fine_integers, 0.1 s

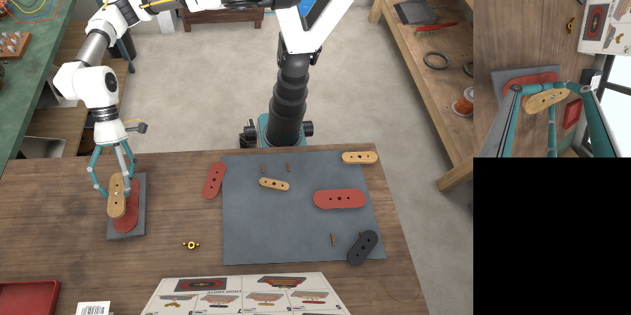R 470 -565 98, 65 2 -76, 69 -43 58, 26, tips 0 -3 199, 4 4 200, -44 25 199. Base. Camera 800 -266 822, -49 1 -87, 8 100 -3
47000,-56478,9837,22427,14296,8448,2646,0,-263,19888,357,399,20010,-4432,2502,19933,0,0,0

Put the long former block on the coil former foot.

46975,-56455,7578,22370,14281,8458,2641,0,1114,19310,-1539,-898,19100,-2637,1494,19731,1,-7,1
